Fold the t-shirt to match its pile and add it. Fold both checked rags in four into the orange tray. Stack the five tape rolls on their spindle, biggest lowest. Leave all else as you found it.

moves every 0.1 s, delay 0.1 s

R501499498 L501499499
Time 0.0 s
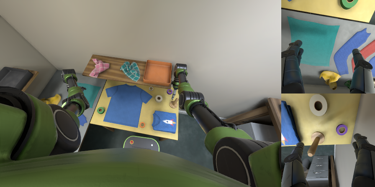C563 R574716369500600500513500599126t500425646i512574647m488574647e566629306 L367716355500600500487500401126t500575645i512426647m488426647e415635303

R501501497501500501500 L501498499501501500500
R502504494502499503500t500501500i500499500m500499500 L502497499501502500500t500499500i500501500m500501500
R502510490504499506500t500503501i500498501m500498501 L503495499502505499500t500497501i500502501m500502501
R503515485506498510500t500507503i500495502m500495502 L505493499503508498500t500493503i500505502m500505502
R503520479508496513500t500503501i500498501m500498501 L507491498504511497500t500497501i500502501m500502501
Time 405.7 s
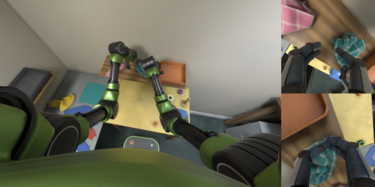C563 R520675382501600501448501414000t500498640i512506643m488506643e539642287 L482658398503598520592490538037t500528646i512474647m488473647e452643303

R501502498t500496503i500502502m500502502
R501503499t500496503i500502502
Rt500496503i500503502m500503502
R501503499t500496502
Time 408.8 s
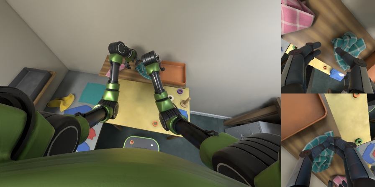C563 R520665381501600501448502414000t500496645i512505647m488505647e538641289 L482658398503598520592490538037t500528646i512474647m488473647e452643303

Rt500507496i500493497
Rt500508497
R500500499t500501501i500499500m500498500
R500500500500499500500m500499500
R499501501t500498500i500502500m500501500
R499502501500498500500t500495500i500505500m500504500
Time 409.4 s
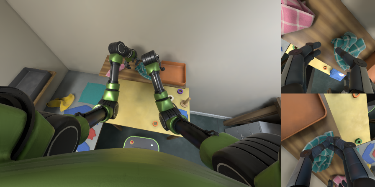C563 R520665381501600501449501414000t500496645i512504646m488504646e537641289 L482658398503598520592490538037t500528646i512474647m488473647e452643303

R498503502500498500500t500488500i500511500m500511500
R498503502500497501500t500493501i500506500m500506500
R498503503499497501500t500488501i500511501m500512501
R499503503t500495500i500505500m500505500
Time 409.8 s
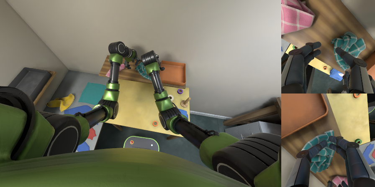C563 R519666382500600501451501413009t500486645i512513646m488512646e537641290 L482658398503598520592490538037t500528646i512474647m488473647e452643303

R499503503499497500500t500490500i500510500m500511500
R498505502t500496500i500504500m500504500
R498509503500498500500t500491500i500509500m500510500
R497513503t500495500i500505500m500505500
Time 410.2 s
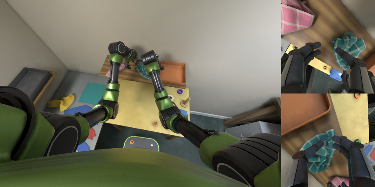C563 R518667383500600500453500412024t500479645i512520646m488520647e537640290 L482658398503598520592490538037t500528646i512474647m488473647e452643303

R498515502t500494500i500507500m500506500
R499514500i500504500
R500512499
R501508499
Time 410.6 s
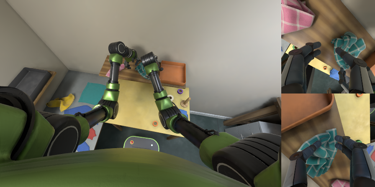C563 R518672384500600500454500411037t500472645i512526647m488526647e537641290 L482658398503598520592490538037t500528646i512474647m488473647e452643303

R501504499
hold
hold
R500500499
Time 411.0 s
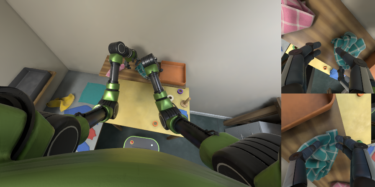C563 R518674384500600500454500411038t500472645i512527647m488527647e537641290 L482658398503598520592490538037t500528646i512474647m488473647e452643303

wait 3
R501500499
R502502501
R503504503
R502504502
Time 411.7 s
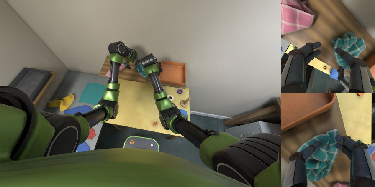C563 R518674385500600500454500411038t500472645i512527647m488527647e538641290 L482658398503598520592490538037t500528646i512474647m488473647e452643303

R502504501
R501503499
R501502499t500501500i500499500m500499500
Rt500507498i500494499m500494499
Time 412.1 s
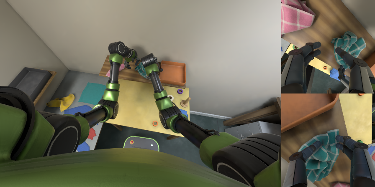C563 R518674386500600500454500411037t500472645i512527646m488527646e538640291 L482658398503598520592490538037t500528646i512474647m488473647e452643303

Rt500513497i500490498m500490498
R501501499t500514495i500489497m500489497
Rt500514495i500488497m500488497
R501500498t500508498i500492499m500492499
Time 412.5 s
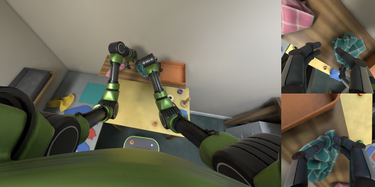C563 R518675386500600500454500411013t500486641i512517644m488517644e538640290 L482658398503598520592490538037t500528646i512474647m488473647e452643303

R501500498t500500502i500498501m500498501
R500501498
Rt500496503i500502502m500502502
R500503499t500497503
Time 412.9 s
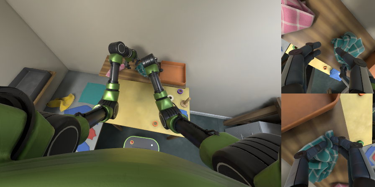C563 R518675385500600500454500411009t500487643i512513644m488513644e538640290 L482658398503598520592490538037t500528646i512474647m488473647e452643303

Rt500497502i500503502m500503502
R501502499
hold
Rt500495501i500504501m500504501
R500502498t500492502i500506502m500506502
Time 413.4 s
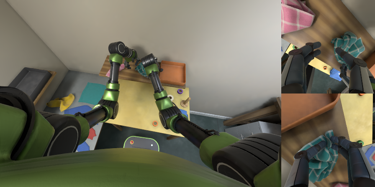C563 R518675386500600500454500411010t500486644i512514645m488514645e538640291 L482658398503598520592490538037t500528646i512474647m488473647e452643303

Rt500492502i500507502m500507502
Rt500492502i500507502m500507502
R501502498t500493501i500507501m500507501
R501502498t500494501i500506501m500507501
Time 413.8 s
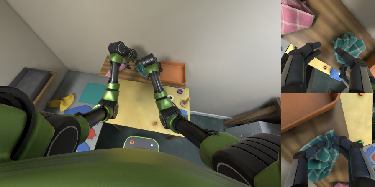C563 R518674386500600500454500411022t500479645i512519646m488519646e538640291 L482658398503598520592490538037t500528646i512474647m488473647e452643303

Rt500495501i500506501
Rt500501500i500500501m500500501
Rt500507498i500494499m500494499
R501501498t500515495i500488497m500488497
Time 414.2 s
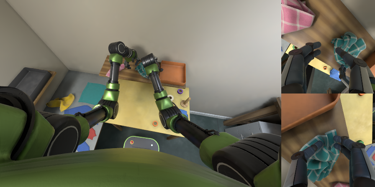C563 R518674386500600500454500411022t500480644i512519646m488519646e538640291 L482658398503598520592490538037t500528646i512474647m488473647e452643303

Rt500518493i500486495m500485495
R501501499t500516494i500487496m500487496
Rt500508498i500492498
R500500498t500500501i500498500m500498500
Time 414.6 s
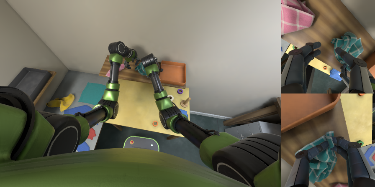C563 R518675386500600500454500411000t500494640i512508643m488508643e538640290 L482658398503598520592490538037t500528646i512474647m488473647e452643303

R500501498t500497503i500501502m500500502
R500502498t500496503i500502502m500502502
R500503499t500495503i500503502
Rm500503502
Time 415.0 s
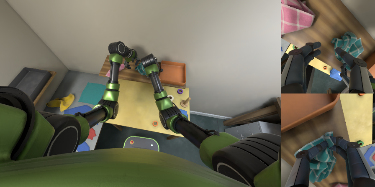C563 R518675385500600500454500411000t500491643i512508644m488508644e538640290 L482658398503598520592490538037t500528646i512474647m488473647e452643303

R501503499t500496502i500503502
R501502499i500503502m500503502
Rt500496502i500504502m500505502
R500502498t500496502i500504502
Rt500496502i500505502m500505502
R500502498t500497501i500502501m500502501
Rt500502500i500499500m500498500
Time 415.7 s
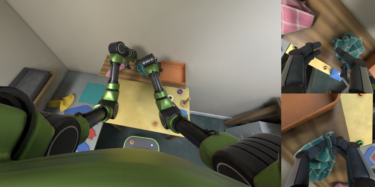C563 R518675386500600500454500411005t500488644i512510645m488511645e538640291 L482658398503598520592490538037t500528646i512474647m488473647e452643303

Rt500506498i500495499m500495499
Rt500508497i500494498m500494498
R501501498t500511495i500491497m500491497
Rt500511495i500491497m500491497
R501501499t500514492i500488495m500488495
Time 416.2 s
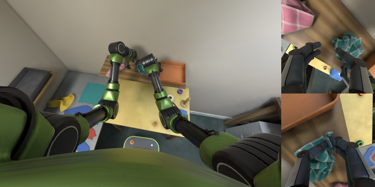C563 R518675386500600500454500411000t500493643i512506644m488507644e538640290 L482658398503598520592490538037t500528646i512474647m488473647e452643303

Rt500516491i500488494m500487494
Ri500488494
hold
hold
R501502499
hold
hold
R501501498
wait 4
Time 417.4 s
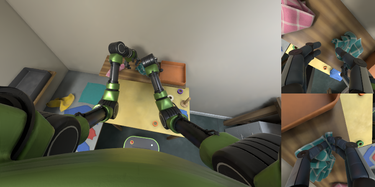C563 R518675386500600500454500411000t500493642i512505644m488506644e538640290 L482658398503598520592490538037t500528646i512474647m488473647e452643303

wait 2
R501497499 L500497498
R501492498 L499495498
R500483498 L496492496
R500474497 L493489493
R499468494502500499500 L491488490497498498500
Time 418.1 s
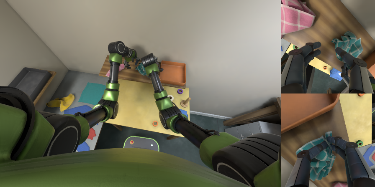C563 R518672385500600500454500411000t500493642i512505644m488506644e537640291 L482657398503598520592490538037t500528646i512474647m488473647e452643303

R500466491504500498500 L489488487494497496500
R499465484506500497500 L487489483490495494500
R499464478507500497500 L485490478488494492500
R499465472507500496500 L484491473487493491500
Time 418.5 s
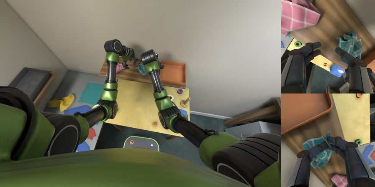C563 R518661382502600505454505411000t500493642i512505644m488506644e537641289 L478653393507599514590488542037t500528646i512474647m488473647e450643303

R499467468507499496500 L483492470487493491500
R499471465507500496500 L483494468486493491500
R499474463507500496500 L484496467486493491500t500501500i500499500m500499500
R500479461507500496500 L485500466486493491500
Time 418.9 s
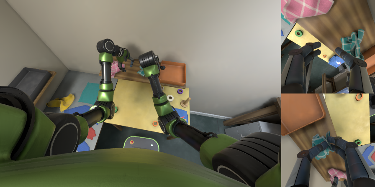C563 R518651373506599513455514412000t500493642i512505644m488506644e536645282 L473651384516599500585486551037t500528646i512474647m488473647e446644301

R500483459507500496500 L486504466486493491500t500502500i500497500m500497500
R501486457506500496500 L487507466486493491500i500498500m500498500
R501487455506500497500 L488510465486493491500t500503500i500497500m500497500
R501489454505500497500 L488512465487493491500
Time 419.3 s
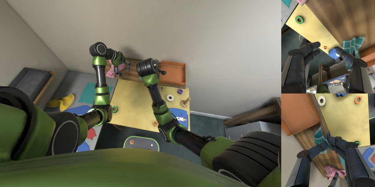C563 R518645360510597521456523413000t500493642i512505644m488506644e538649272 L468652373527595487579486560041t500529646i512471647m488471647e443647295

R502490454506500497500 L488515464487494492500t500503500i500497500m500497500
R502491454506500497500 L489517465487494492500
R503492455506500497500 L490520466486493491500t500503500i500497500m500497500
R503494460506500497500 L492522469485492490500
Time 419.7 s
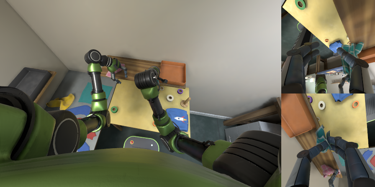C563 R518642346514595528457531415000t500493642i512505644m488506644e541652262 L464657362537590476573488567046t500532646i512469647m488469647e441650287

R503497466505500497500 L493524473485492490500
R503502473 L496527478486492490500
R503508478 L497532482486492489500
R504514482 L499537484487492489500
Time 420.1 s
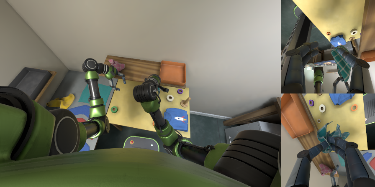C563 R520642331517593533457537417000t500493642i512505644m488506644e546654250 L464667349551578465565492576050t500534646i512467647m488467647e441652276

R504520484499501500500 L500541486487492489500
R504524485498501500500 L502543487488491489500
R503526487498500501500 L502544488488491489500
R502526490 L503543489488491489500
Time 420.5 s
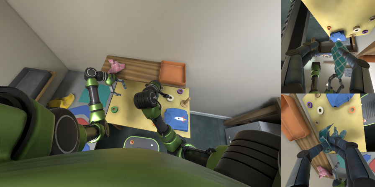C563 R520649331517593531457536417000t500493642i512505644m488506644e550655248 L463680349564565460556496583050t500534646i512467647m488467647e440653274

R502525493498500501500 L503542490488491488500
R502525496498500501500 L505542491489492487500
R502524499497500502500 L506543491490492486500
R502523503496500502500 L507542491491492485500
